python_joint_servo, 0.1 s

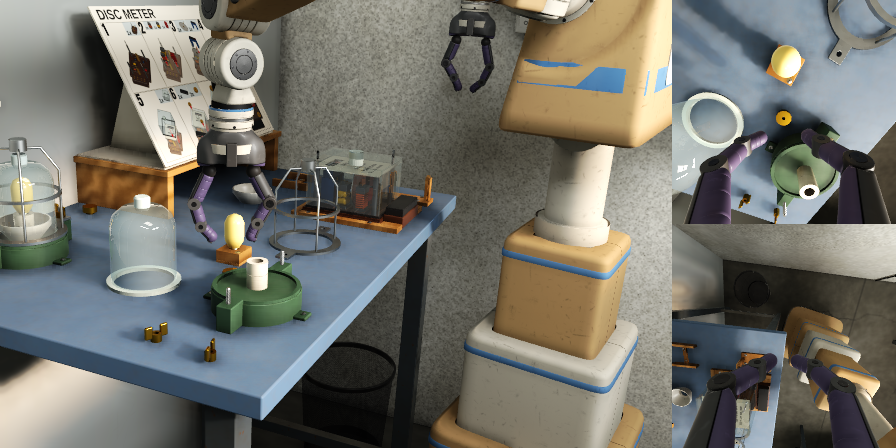R joints 125 24 -108 127 -69 23 -4, 303 -175 230, 0 0 -100, -96 -27 0, 15, tips 0 -16 146, 0 15 147. L joints 104 68 -125 89 -69 6 152, 342 517 75, -1 0 -100, -75 -66 1, 39, tips 0 28 146, 0 -27 147. Torso joints 565. Base. Camera -299 1265 413, 50 -81 -31, -84 -54 5
right.servo_j([2.178, 0.423, -1.882, 2.212, -1.200, 0.397, -0.063])
right.gripper.move(0.015)
right.move_thumb(0.000, -0.016, 0.146)
right.move_index(0.000, 0.015, 0.147)
left.servo_j([1.817, 1.180, -2.175, 1.550, -1.196, 0.102, 2.654])
left.gripper.move(0.039)
left.move_thumb(0.000, 0.028, 0.146)
left.move_index(0.000, -0.027, 0.147)
torso.move(0.565)
base.move(0.000, 0.000, 0.000)

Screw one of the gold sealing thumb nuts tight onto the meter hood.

right.servo_j([2.176, 0.422, -1.883, 2.211, -1.199, 0.394, -0.063])
right.move_thumb(0.000, -0.017, 0.146)
left.servo_j([1.731, 1.184, -2.112, 1.537, -1.172, 0.068, 2.638])
left.move_index(0.000, -0.028, 0.147)
torso.move(0.566)
